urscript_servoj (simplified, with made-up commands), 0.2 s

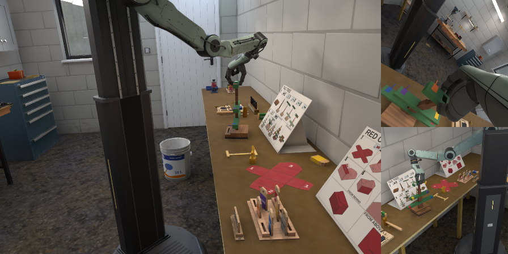R joints -82 51 46 38 -112 -125, 56 631 317, -12 17 -98, -84 -54 1, 24, tips 19 34 148, 30 77 150, 7 78 149, -14 52 67. Torso joints 835. Base. Camera 1063 -640 601, -71 63 -32, 68 73 -6
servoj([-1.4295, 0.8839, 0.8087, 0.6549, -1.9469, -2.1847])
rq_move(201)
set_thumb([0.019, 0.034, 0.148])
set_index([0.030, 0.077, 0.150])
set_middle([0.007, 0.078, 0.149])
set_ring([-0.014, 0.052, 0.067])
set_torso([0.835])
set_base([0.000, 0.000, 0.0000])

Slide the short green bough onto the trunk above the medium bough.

servoj([-1.4313, 0.8900, 0.7882, 0.6403, -1.9431, -2.2043])
rq_move(233)
set_thumb([0.023, 0.067, 0.136])
set_index([0.028, 0.058, 0.143])
set_middle([0.007, 0.062, 0.142])
set_base([0.000, 0.000, 0.0002])
